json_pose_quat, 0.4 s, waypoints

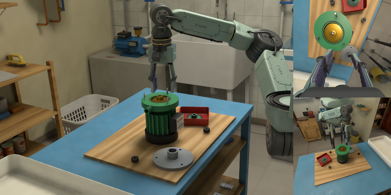R 653 -146 246, 1 0 -100, -99 -13 -1, 54. Base. Camera 170 943 676, 42 -83 -37, -90 -43 -6
{"arm": {"position": [0.653, -0.146, 0.246], "rotation": [0.002, -0.753, 0.658, -0.003], "gripper": 0.054}, "base": [0.000, 0.000, 0.000]}

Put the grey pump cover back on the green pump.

{"arm": {"position": [0.598, -0.071, 0.205], "rotation": [0.001, -0.710, 0.704, -0.001]}}
